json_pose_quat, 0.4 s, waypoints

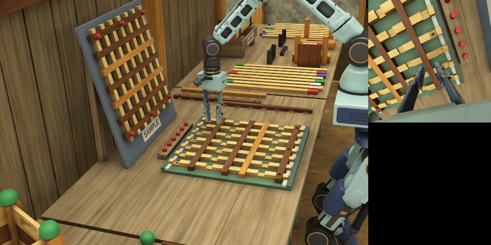R 549 92 86, 0 1 -100, 99 -16 0, 34. Base. Camera 7 1740 873, 34 -84 -42, -94 -35 -6
{"arm": {"position": [0.549, 0.092, 0.086], "rotation": [0.001, -0.762, -0.648, -0.003], "gripper": 0.034}, "base": [0.000, 0.000, 0.000]}

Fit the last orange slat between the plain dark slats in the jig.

{"arm": {"position": [0.567, -0.032, 0.085], "rotation": [0.003, -0.883, -0.470, -0.001]}}
